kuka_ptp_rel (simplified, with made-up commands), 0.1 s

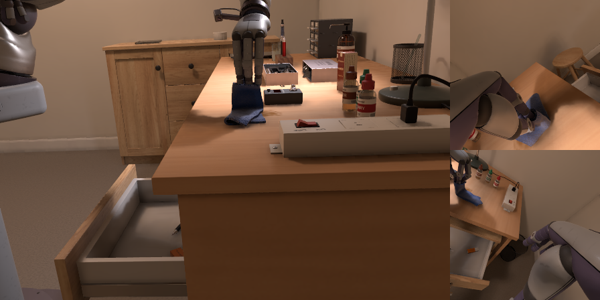R joints -44 37 108 -58 20 55, 477 137 960, 0 0 -100, 80 60 0, 106, tips 16 -12 136, 28 115 137, 5 116 138, -18 116 134. L joints 48 44 58 41 69 -107, 473 574 813, 18 -16 -97, -75 62 -24, 0, tips 16 -44 138, 23 -57 139, 6 -56 138, -12 -53 134. Camera 1140 126 942, -81 48 -32, 52 85 -5

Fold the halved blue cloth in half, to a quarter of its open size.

L: PTP_REL {A1 1.06, A2 0.31, A3 0.09, A4 1.33, A5 0.81, A6 -1.47}
